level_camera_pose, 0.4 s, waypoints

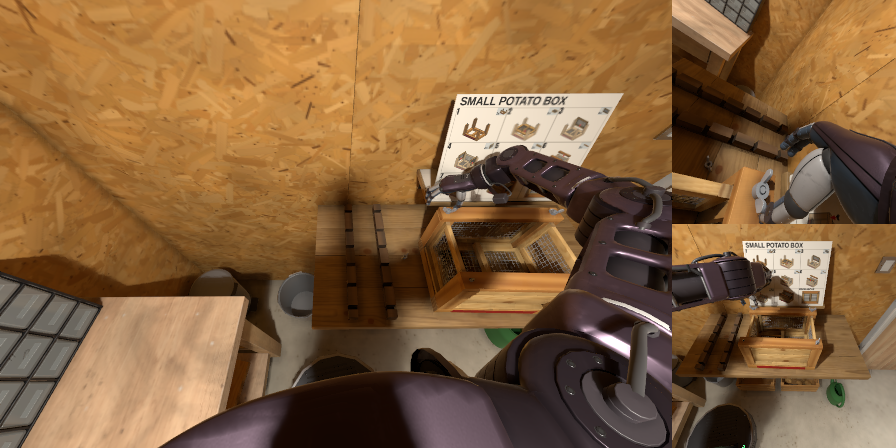R 320 517 441, 0 100 0, -93 0 38, 66, tips 8 0 104, 20 78 105, 5 78 105, -8 34 56, -17 33 50. Base. Head -11 54. Camera 754, 0 81 58, 100 0 0
R580629360500600500407500538066t500500500i500500500m500500500r500500500l500500500 B500500500 E500500

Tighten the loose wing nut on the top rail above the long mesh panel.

R579629357500600500407500538069t506496500r500500499
